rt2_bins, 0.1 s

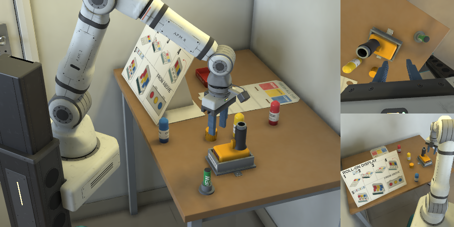R 186 -453 160, 0 1 -100, -98 21 0, 44. Base. Camera -998 -931 1024, 74 40 -54, 47 -88 -1

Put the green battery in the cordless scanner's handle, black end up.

0 111 126 121 128 129 125 154 128 128 128
